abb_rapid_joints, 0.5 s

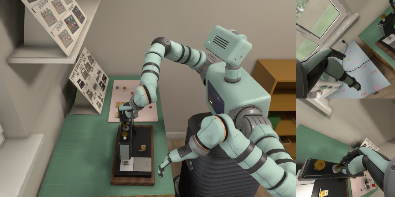R joints 131 21 -102 77 130 -110 156, 541 34 272, -1 0 -100, 72 -69 0, 7, tips 12 30 104, 20 48 105, 6 49 106. L joints 14 94 32 125 122 -106 74, 414 364 342, 0 0 -100, -100 0 0, 81, tips 13 10 103, 18 -89 104, 3 -90 105. Torso joints 187. Base. Camera 604 810 966, -16 -79 -59, -98 18 3
T_ROB_R: MoveAbsJ [131.5,21.5,-102.1,77.3,130.1,-110.0,156.3], vmax, fine, tool0;
T_ROB_R: g_MoveTo 6.7;
T_ROB_R: Set_thumb [12.4,29.5,104.4];
T_ROB_R: Set_index [20.4,48.1,105.0];
T_ROB_R: Set_middle [5.9,49.5,106.4];
T_ROB_L: MoveAbsJ [13.8,94.1,31.9,125.3,122.2,-105.8,74.2], vmax, fine, tool0;
T_ROB_L: g_MoveTo 80.6;
T_ROB_L: Set_thumb [12.7,10.3,103.3];
T_ROB_L: Set_index [17.8,-89.0,104.3];
T_ROB_L: Set_middle [3.4,-89.5,105.2];
Set_torso [187.3];
Set_base [0.0,0.0,0.0];

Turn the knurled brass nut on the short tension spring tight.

T_ROB_R: MoveAbsJ [131.7,21.4,-102.2,77.4,130.1,-110.0,156.6], vmax, fine, tool0;
T_ROB_R: g_MoveTo 7.2;
T_ROB_R: Set_thumb [13.0,29.8,104.0];
T_ROB_R: Set_index [20.2,48.7,105.8];
T_ROB_R: Set_middle [5.8,48.6,105.0];
T_ROB_L: MoveAbsJ [13.8,93.9,32.0,125.3,122.3,-105.9,74.2], vmax, fine, tool0;
Set_base [-0.1,0.1,0.0];
